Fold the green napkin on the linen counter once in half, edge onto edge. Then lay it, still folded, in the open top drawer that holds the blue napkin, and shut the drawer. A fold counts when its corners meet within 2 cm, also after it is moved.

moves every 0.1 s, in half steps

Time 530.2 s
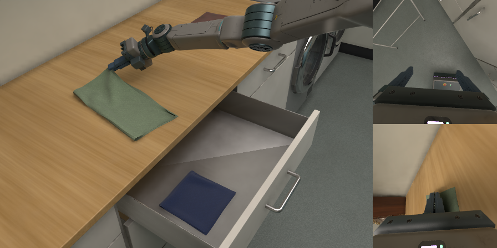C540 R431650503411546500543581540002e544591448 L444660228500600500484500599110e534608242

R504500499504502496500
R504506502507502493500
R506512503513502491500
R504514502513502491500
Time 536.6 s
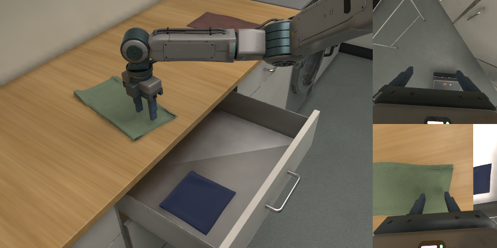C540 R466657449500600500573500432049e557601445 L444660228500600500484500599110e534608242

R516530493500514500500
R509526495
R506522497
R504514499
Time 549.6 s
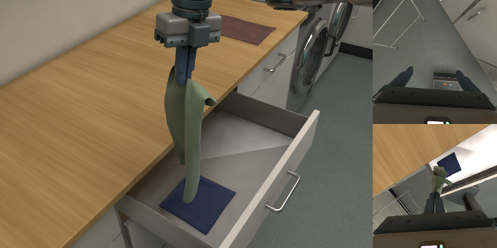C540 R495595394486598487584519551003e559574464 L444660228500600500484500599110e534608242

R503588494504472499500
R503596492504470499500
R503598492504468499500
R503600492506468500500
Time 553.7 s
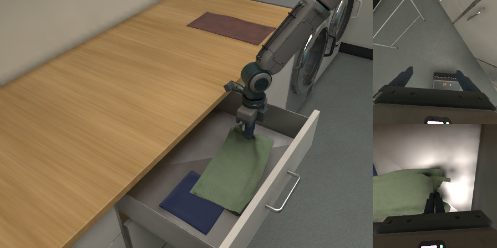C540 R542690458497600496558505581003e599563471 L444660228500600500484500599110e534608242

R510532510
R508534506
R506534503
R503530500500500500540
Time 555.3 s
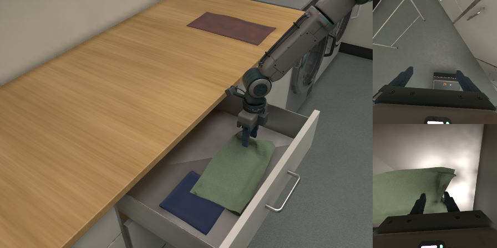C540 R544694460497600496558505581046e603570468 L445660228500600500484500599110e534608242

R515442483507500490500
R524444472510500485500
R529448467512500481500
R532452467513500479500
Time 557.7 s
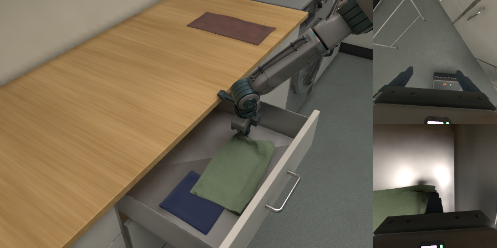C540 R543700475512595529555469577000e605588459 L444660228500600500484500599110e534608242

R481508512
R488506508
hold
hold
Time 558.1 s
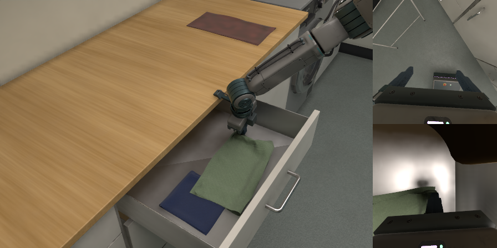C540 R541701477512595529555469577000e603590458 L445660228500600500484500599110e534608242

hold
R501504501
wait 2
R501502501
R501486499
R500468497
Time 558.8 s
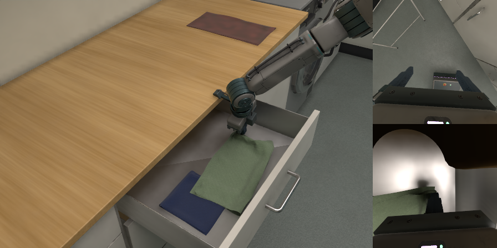C540 R541700477512595529555469577000e603590458 L445660228500600500484500599110e534608242

R503450489
R509442478497502500500
R520442454494502500500
R529448437492502500500
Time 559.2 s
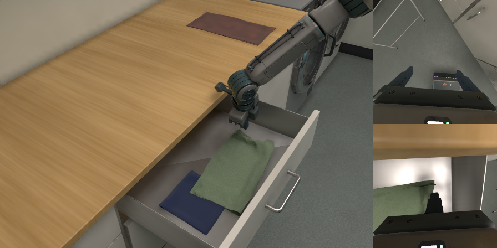C540 R542691472512595527556471577000e602579464 L444660228500600500484500599110e534608242

R534452425490502498500
R536454422489502500500
R537456419489502500500
R538458421487502498500
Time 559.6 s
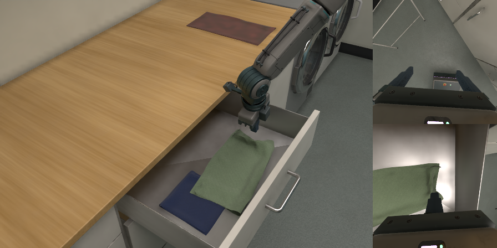C540 R548684460513597522557475579000e599566470 L445660228500600500484500599110e534608242

R532462432490502498500
R526470446492502500500
R517480465494500500500
hold
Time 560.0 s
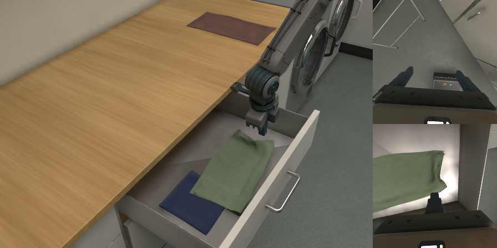C540 R552680451513598517557478579000e594557473 L444660228500600500484500599110e534608242

hold
hold
hold
R510478488507502499500
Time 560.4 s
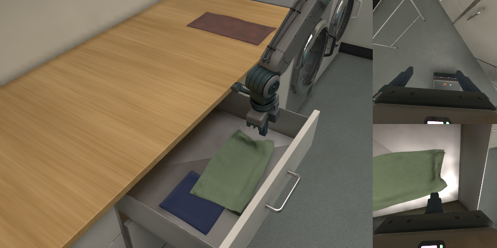C540 R552680451513598517557479579000e593556473 L445660228500600500484500599110e534608242

R521458472516504496500
R533432453526506495500
R545416436533508494500
R558416424534510498500
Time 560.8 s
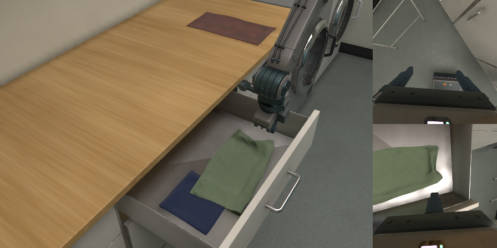C540 R557669443517594530559466573000e590552474 L444661228500600500484500599110e534608242

R569426416531512504500
R578448413524514513500
R582470412518514522500
R579494418515514527500
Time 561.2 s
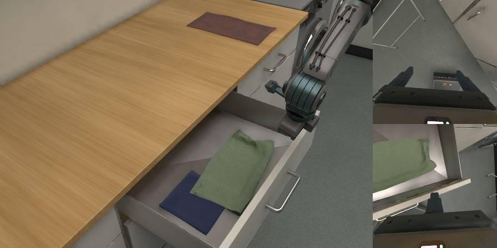C540 R569661429512590541567462564000e614567466 L445660228500600500484500599110e534608242

R572514424513512532500 L501498499
R551532444510508534500
R531546466509502536500
R512556486509498536500
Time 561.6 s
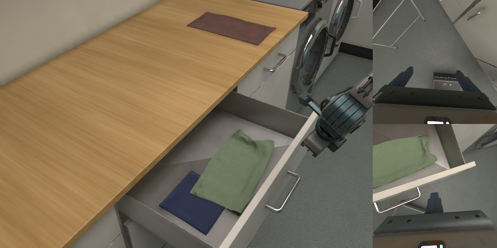C540 R577667420496589546576472559000e648582440 L445660228500600500484500599110e534608242

R503564497509496536500
R500564503507496534500 L501498501
R498562504506496533500
R490548510505496526500
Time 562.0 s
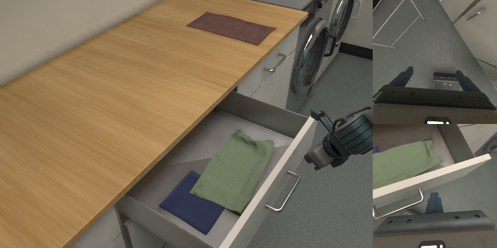C540 R577677420481585549579483559000e660585424 L444660228500600500484500599110e534608242

R478532515504498519500
R470516520 L501498499
R464506526
R458502531501498504500
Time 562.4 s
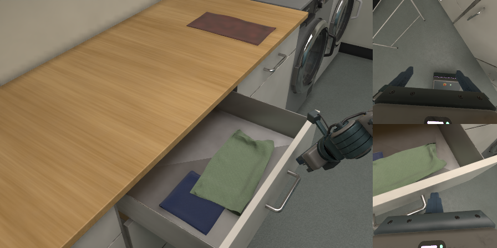C540 R572681424473582550579489560000e658588424 L445660228500600500484500599110e534608242

R452500537501496504500
R442498543504492507500
R432498550505490509500
R425498557507488510500
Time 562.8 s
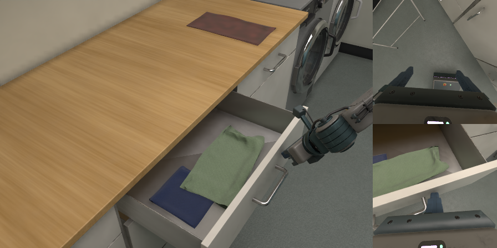C540 R562682431468580551577491563000e650589433 L445660228500600500484500599110e534608242

R422498557505488511500
R422498557505488511500
R422496557507488513500
R423496556507488513500
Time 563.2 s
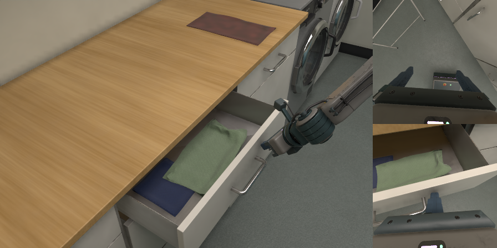C540 R549682441459576551573494568000e639588443 L445660228500600500484500599110e534608242

R423496556507488513500
R423496556505488511500
R423496556505488511500
R423494556505488511500
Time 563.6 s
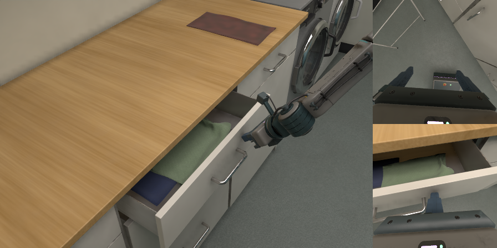C540 R536682450451572549568496573000e630587450 L445660228500600500484500599110e534608242

R423494556505488511500
R425494554505490511500
R425496554505490511500
R433496549505490511500
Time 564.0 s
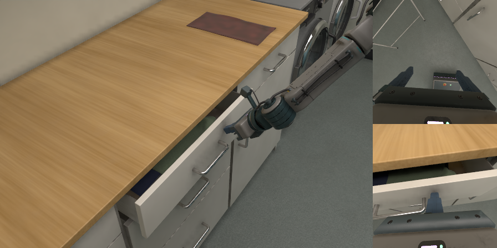C540 R523682460443567548564498577000e621587455 L445660228500600500484500599110e534608242

R442496543504492510500
R455496534
R465496524
R474496519
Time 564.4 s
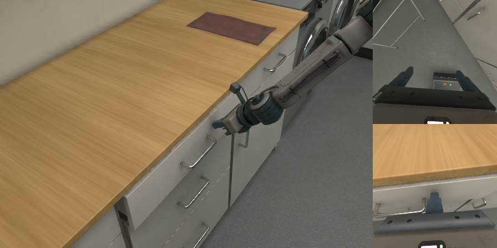C540 R515682465440565547561500579000e616588456 L444660228500600500484500599110e534608242

R477496516
R480496516
R478496515
R485498511
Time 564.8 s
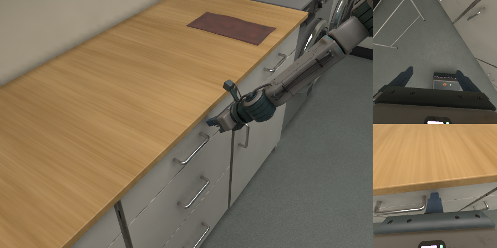C540 R511682468440564547561500579000e613588456 L444660228500600500484500599110e534608242

hold
hold
hold
R522490485
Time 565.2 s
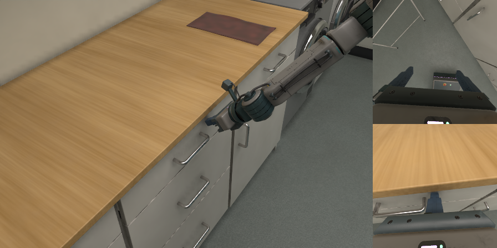C540 R510682468440564547561500579000e612589456 L445660228500600500484500599110e534608242

R541484470500500500510
R562474455500500497509
R572466449500502494540
R578448443500506486540
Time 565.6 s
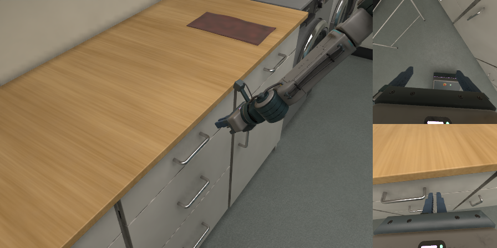C540 R520678462442566548562498578008e617583458 L445660228500600500484500599110e534608242

R578430443499512476540
R575418443500516467540
R571416447500518465540
R559426455500516467540
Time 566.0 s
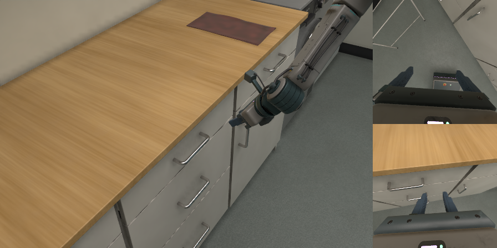C540 R531666454455573551567489574040e610567467 L445660228500600500484500599110e534608242

R546442468501514475540
R529464481502508484540
R516480491500504492534
R509492497500502497500
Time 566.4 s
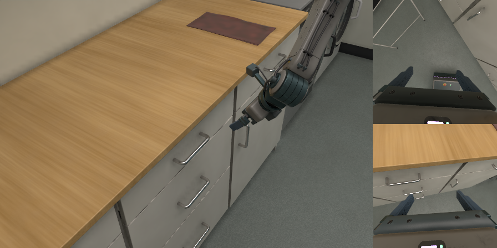C540 R537659449467578554569481570110e600557472 L444660228500600500484500599110e534608242

hold
hold
R501496499
hold
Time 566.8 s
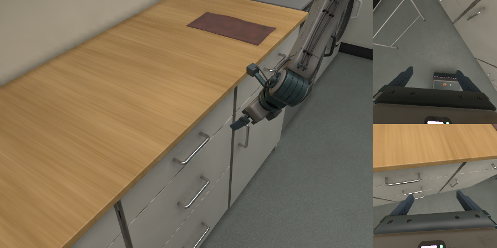C540 R537659450467578554569481570110e599557472 L445660228500600500484500599110e534608242

hold
hold
hold
hold
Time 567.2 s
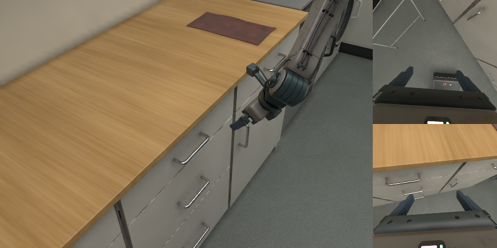C540 R537659449467578554569481570110e599557472 L444660228500600500484500599110e534608242

hold
hold
hold
hold
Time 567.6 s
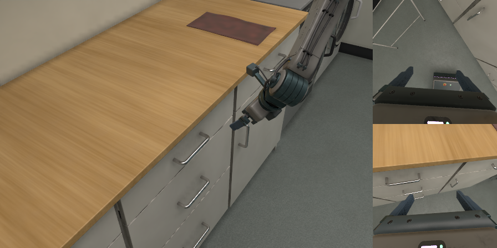C540 R537659449467578554569481570110e599557472 L445660228500600500484500599110e534608242

done
